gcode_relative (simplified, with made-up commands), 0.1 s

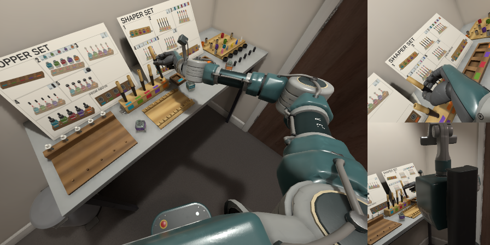R 711 -54 147, 43 85 -31, 87 -48 -11, 12, tips 16 32 125, 23 59 126, 7 59 125, -10 41 59, -22 41 53. Base. Camera 122 -21 532, 53 -14 -83, -25 -97 0

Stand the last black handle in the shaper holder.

G91 G1 X1.0 Y0.9 Z-0.4 A0.0 B0.0 C0.0 S0.0
